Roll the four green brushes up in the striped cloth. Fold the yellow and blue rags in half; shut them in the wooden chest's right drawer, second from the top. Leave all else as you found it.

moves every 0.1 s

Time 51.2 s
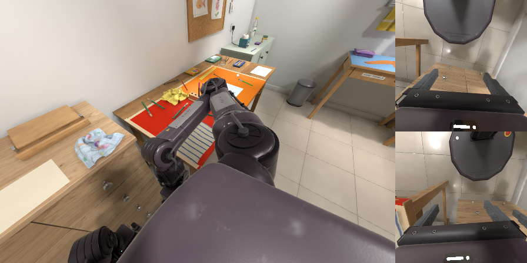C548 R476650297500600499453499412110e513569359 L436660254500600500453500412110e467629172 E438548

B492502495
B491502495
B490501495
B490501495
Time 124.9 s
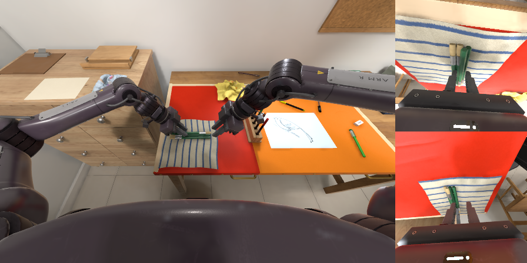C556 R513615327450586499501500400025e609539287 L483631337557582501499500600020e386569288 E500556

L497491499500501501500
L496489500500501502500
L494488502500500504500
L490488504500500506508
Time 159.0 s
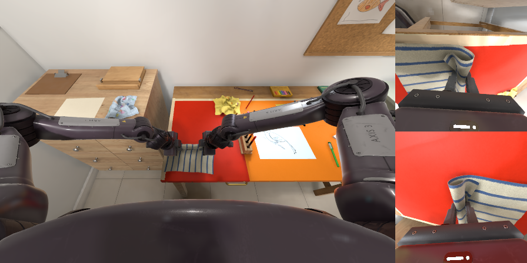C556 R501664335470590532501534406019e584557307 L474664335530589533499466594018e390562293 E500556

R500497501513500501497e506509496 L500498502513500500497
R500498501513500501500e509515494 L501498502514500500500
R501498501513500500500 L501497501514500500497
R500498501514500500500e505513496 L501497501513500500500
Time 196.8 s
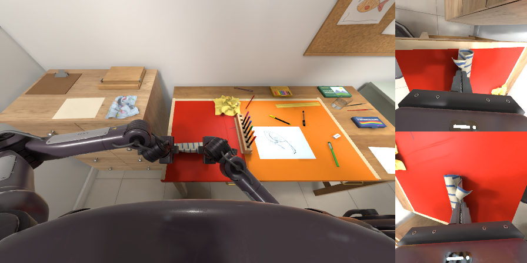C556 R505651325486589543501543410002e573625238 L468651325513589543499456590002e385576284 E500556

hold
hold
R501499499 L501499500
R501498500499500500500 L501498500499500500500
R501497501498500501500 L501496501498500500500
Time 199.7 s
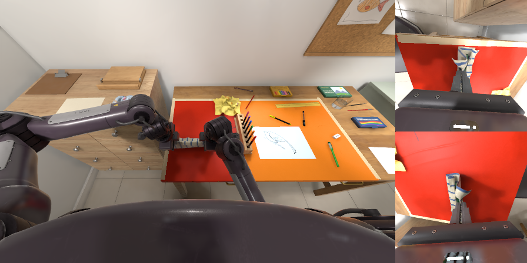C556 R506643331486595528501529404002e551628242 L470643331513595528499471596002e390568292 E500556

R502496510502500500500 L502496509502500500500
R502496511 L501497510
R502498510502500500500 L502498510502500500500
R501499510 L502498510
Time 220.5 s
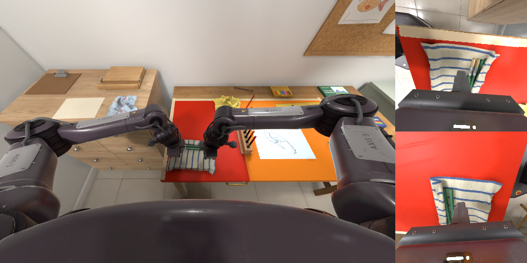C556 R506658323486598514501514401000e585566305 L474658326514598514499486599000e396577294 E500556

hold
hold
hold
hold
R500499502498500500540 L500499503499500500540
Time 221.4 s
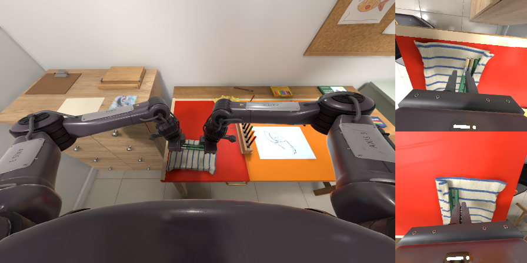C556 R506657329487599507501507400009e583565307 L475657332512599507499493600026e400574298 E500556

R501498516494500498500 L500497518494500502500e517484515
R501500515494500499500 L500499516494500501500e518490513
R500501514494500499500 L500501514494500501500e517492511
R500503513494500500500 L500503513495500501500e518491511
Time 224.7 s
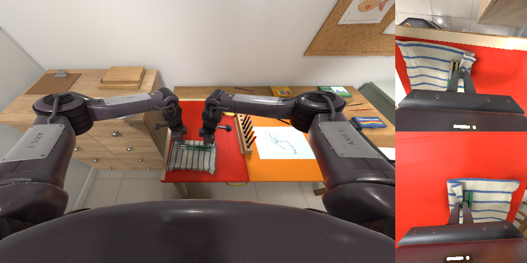C556 R507664338490599489501489401008e572567310 L475664341511599490499511599008e413567307 E500556

R500500499500500500497
L500499499500500500497
R500499498500500500497
L500500499500500500497
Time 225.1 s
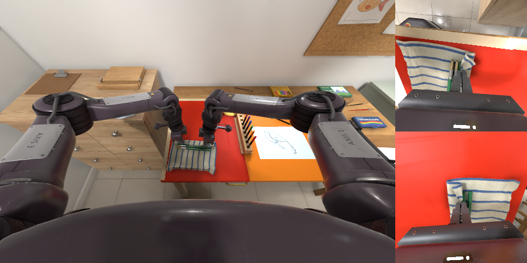C556 R506664338490599489501489401002e572567310 L475664341511599489499511599002e413567307 E500556

hold
R501500500500500500505
R501500500500500500504 L500500499501500500504
hold
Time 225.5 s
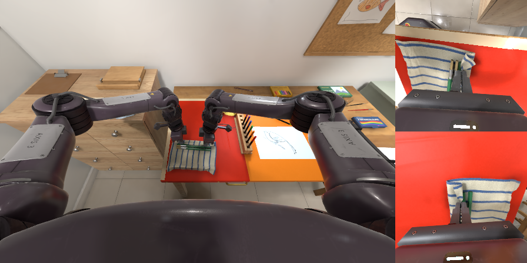C556 R506664338490599489501489401002e572567310 L475664341511599490499510599002e413567307 E500556

R500499498
hold
hold
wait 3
R500498500502500500500 L500499499501500500500
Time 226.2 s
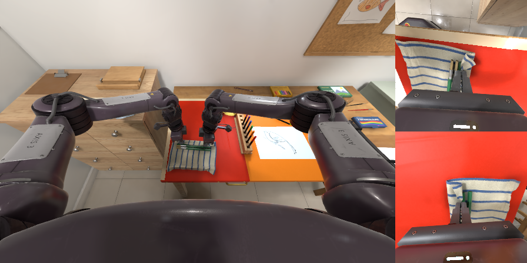C556 R506664338490599489501489401002e572567310 L475664341511599490499510599002e413567307 E500556

R500497500503500501500 L500497499502500500500
R501496500504500501500 L500496499504500499500
R500494500506500501500 L500494499505500499500
R500492500508500501500e509494498 L499493499507500499500
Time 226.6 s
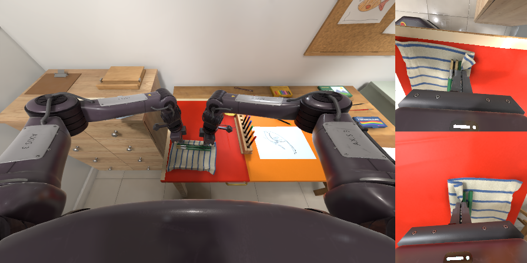C556 R506662338488599496501496400002e575566309 L474662341512599495499505600002e410566305 E500556

R501492499508500502500e512493497 L500492498509500499500
R500492499509500502500 L500492497509500499500
R500493498510500501500 L500492498509500499500
R501493497510500500500 L500492497510500499500
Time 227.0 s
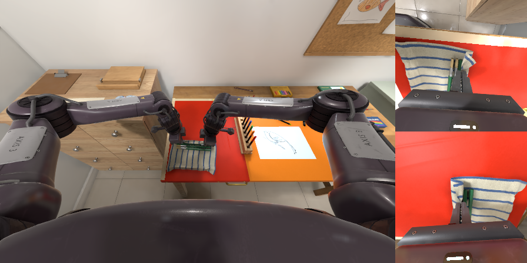C556 R506659338486599509501510400002e581564307 L474659341513599509499491600002e403565303 E500556

R500494496510500500500 L500494496510500500500
R500495496510500500500 L500495495510500500500
R500496495510500500500 L500496495510500500500
R500497494510500500500 L500498494510500500500
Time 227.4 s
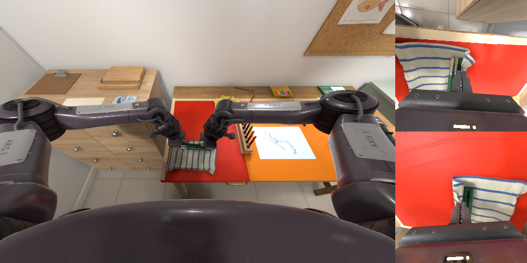C556 R506657337486596524501525403002e584564306 L474657339514596524499476597002e399565300 E500556

R501499493509500500500 L500499493509500500500
R501500493509500500500 L500500493509500500500
R501501493509500500500 L500500494509500500500
R500501494509500500500 L500501494509500500500
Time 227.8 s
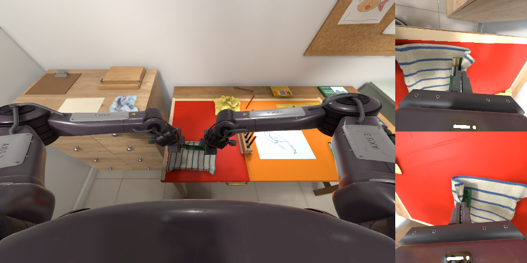C556 R507657334486592538501538408002e586565305 L474657337514592537499462593002e395566297 E500556

R500501493508500500500 L500501493509500500500
R500501493508500500500 L500502493508500500500
R500502494508500500500 L501502494508500501500e499503499
R500502493508500500500 L501502494508500500500e499500499
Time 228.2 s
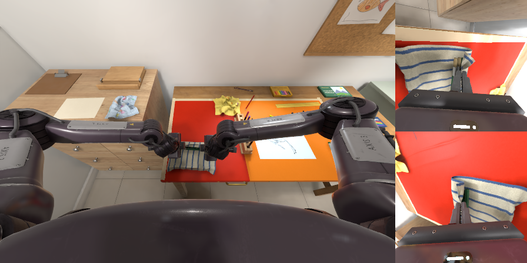C556 R507658332486586549501549413002e587567304 L474658334513586549499451587002e394568295 E500556

R500502493508500500500 L501502494508500500500e497503497
R500502494508499500500 L500502494508500500500e497503497
R500503494508499500500 L500503493508500500500
R500503494508500501500 L501503493508500500500
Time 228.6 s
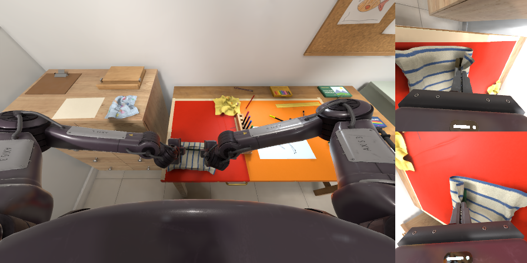C556 R506659329486579559502560420002e587568304 L474659332513580559499441580002e392569294 E500556

R500503494508500501500 L501503494508500500500
R501502495507500500500 L500502495507500500500
R501501495505500500500 L500501496506500500500
R500501496504500500500 L500501497504500500500
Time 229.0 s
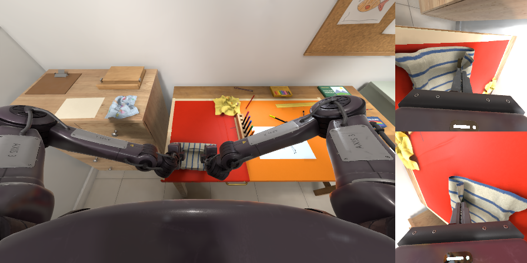C556 R507660327485573567501568426002e584567306 L474660330513573567499432574002e395566297 E500556

R501501498503500500500 L500501497503500500500
hold
hold
hold
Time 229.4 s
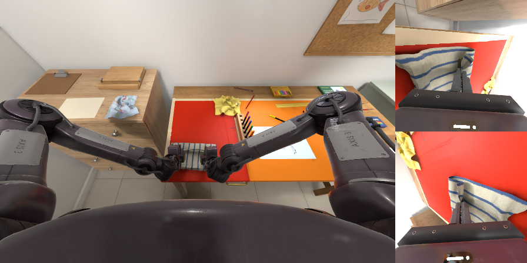C556 R507661327485571569501569428002e582566307 L474661329513571569499431572002e398565299 E500556

R500499497501501500500 L500499498
R500498496 L500498497501500500500
R500498494501500500500 L500498495
R500498494502500500500 L501497494502500500500
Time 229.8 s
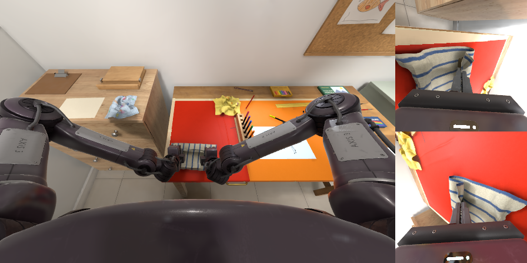C556 R507660325486571569501570429002e582567307 L474660328513571569499430571002e398564300 E500556

R500498494503500500500 L501498494503500500500
R500499495503500500500 L501499495503501500500
R500501496503500500500 L501501496503501500500e509499505
R500502497503500500500 L501503497503500500500e504511501
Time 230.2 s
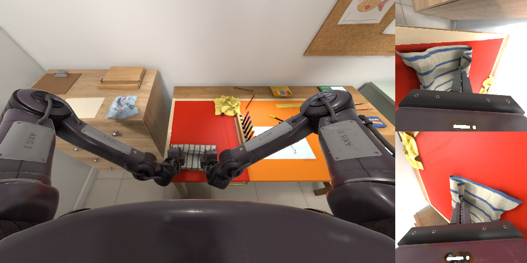C556 R506660323485567572501573432002e577566309 L475660326513568572500427568002e403562303 E500556

R500503498503500500500 L501505497503500499500e498521495
R500504499503500500500 L499504499504500500500e494527490
R500505501503500500500 L497504501e497521493
R500504502502500500500 L499504502503500500500e501511497
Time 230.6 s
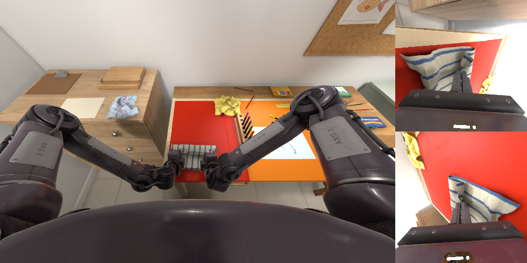C556 R507662324485564575500576435002e572564311 L475663326513565575499424565002e403571301 E500556

R501504503 L501503503e498508496
R501504503 L501503503e494508494
R500503502 L500503503e492507493
R500501502 L500502501e493506493
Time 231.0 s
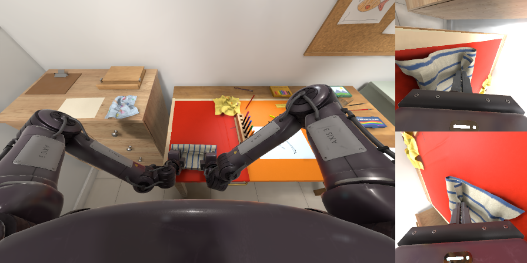C556 R506664325485564576501577436002e569564311 L475664328513564576500423564002e401574299 E500556

hold
hold
hold
R501500499500500500514 L501499499500500500514
hold
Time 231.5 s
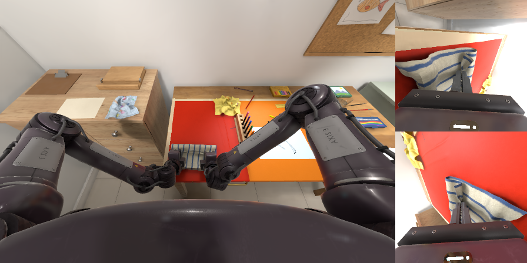C556 R507665325486564576501576436002e569564312 L475665328513564576499424564002e401576298 E500556

hold
hold
hold
R500501498500500500500
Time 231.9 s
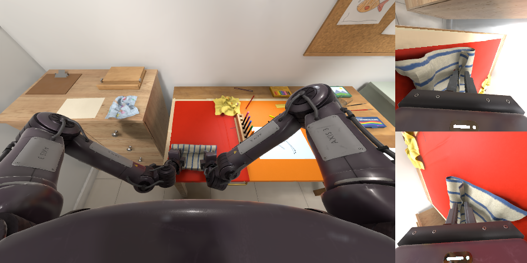C556 R507664326486563576501577436015e569564312 L475664329513563576499423564015e401575299 E500556

R500500500 L500501499
R500499501 L500500501e493504494
R500498502 L500499501e492504493
Le494502495
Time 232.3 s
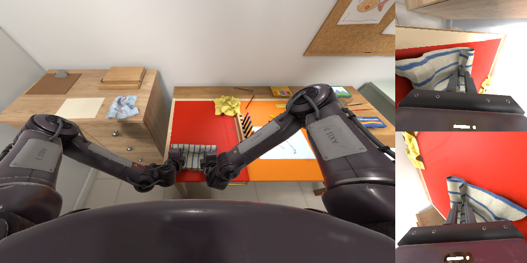C556 R506664326486563576501577436016e570564312 L475664329513564576500424564016e399576297 E500556

hold
hold
R501498497 L499498497
R501496495499500500500 L499496494500500500500e494502495
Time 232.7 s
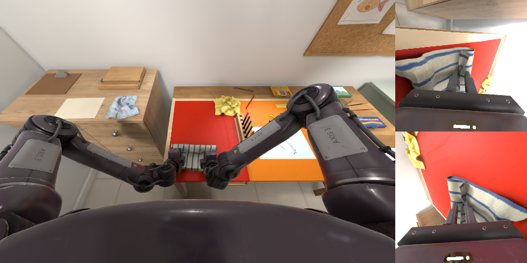C556 R507663326486563576501577436016e570564311 L474664329513564576499424565016e399576297 E500556

R501495493 L499495492499500500500e491504492
R500494490498500500500 L498494490498500500500e490503491
R500493488496500500500 L497493488497500500500e484504485
R500493487494500500518 L497492486495500500518e477506477
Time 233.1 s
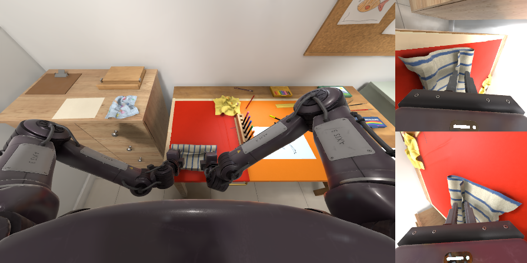C556 R507661322486567573501574433016e576566309 L473661325513566574499426567016e394577293 E500556

R499493487492500500500 L498493486492500500500
R499493487491500501500 L499494487490500500500
R499495489490500501500 L498495488490500499500
R498496492490500500500e521532475 L498496490490500499500
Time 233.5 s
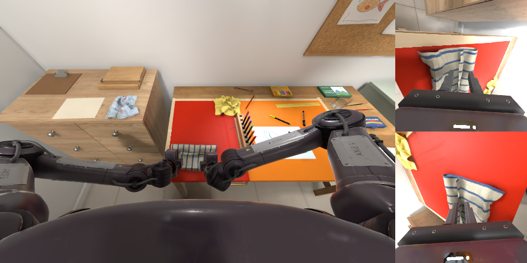C556 R506658317485576563500564423023e590577300 L473658320514576564499436577034e383580279 E500556

R499497493490500500500e510529479 L498497491490501500500
R499496493490500500500e501524486 L496497491489501501500e499522479
R499496492490500500500 L496497491489500501500e506525487
R499496491489500500500 L497496491488500500500e512522497
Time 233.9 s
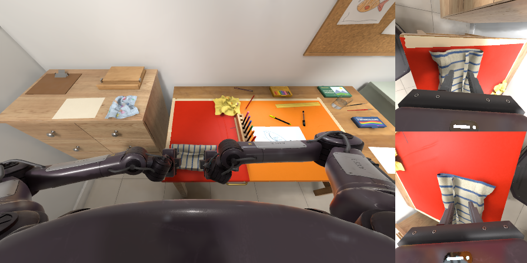C556 R505657314485585550500551414034e592588293 L471657316514585551499449586034e382589269 E500556

R499497490487500499500 L497497491487500500500
R500498490486500499500e490496509 L497498490486500501500
R500499490485500500500e494487513 L499499490485500501500e514501522
R500501490485500500500e496484513 L500500490485500500500e511492524
